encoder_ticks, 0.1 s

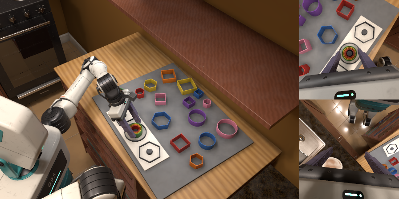R joints 159 9 -139 59 -21 109 -149, 418 -139 1173, 0 0 -100, 0 100 0, 128. L joints 101 84 -62 134 -77 103 49, 346 327 956, 37 -2 -93, -5 -100 0, 69. Torso joints 211. Base. Camera 553 -322 1911, -14 64 -75, 98 21 0
3857,2147,471,2721,1807,3285,350,128,3202,3006,1348,3577,1173,3216,2604,69,211,0,0,2048

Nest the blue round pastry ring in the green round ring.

3857,2147,470,2725,1807,3282,351,128,3265,2970,1302,3532,1178,3237,2599,79,212,0,0,2048
